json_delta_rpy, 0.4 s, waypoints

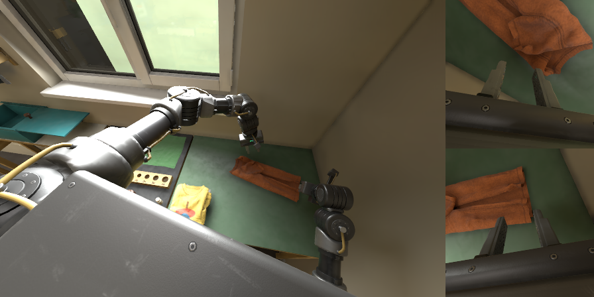R 493 -224 154, 49 2 -87, 0 -100 -2, 42. L 614 53 150, 8 -25 -96, -40 88 -26, 42. Base. Head 22 53. Camera 119 28 787, 56 23 -80, 38 -93 0

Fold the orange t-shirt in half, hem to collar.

{"right": {"position": {"x": -0.9, "y": 10.3, "z": -0.1}, "rotation": {"roll": 0.1, "pitch": 0.0, "yaw": -0.2}}, "left": {"position": {"x": 0.2, "y": -10.5, "z": 0.3}, "rotation": {"roll": 0.0, "pitch": 0.0, "yaw": -0.8}}, "base": {"forward": 4.8, "left": -0.1, "turn_left": -1.9}, "head": {"pan": -0.1, "tilt": 0.0}}
